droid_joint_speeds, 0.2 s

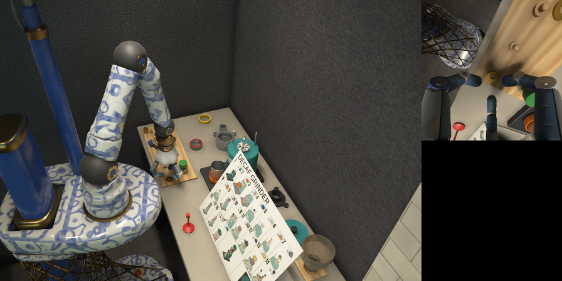R joints -59 31 -8 139 19 11 17, 249 233 843, 1 -1 -100, 96 29 1, 39, tips 0 -27 133, 24 14 133, -24 14 133. Torso joints 577. Base. Camera 330 -799 1957, 6 74 -67, 100 -6 2

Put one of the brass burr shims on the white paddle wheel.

[-0.01, 0.00, 0.00, -0.01, 0.00, 0.00, 0.00, 0.73, 0.000, 0.000, 0.000, 0.000, 0.000, 0.000, 0.000, 0.000, 0.000, 0.000, 0.000, 0.000, 0.00]
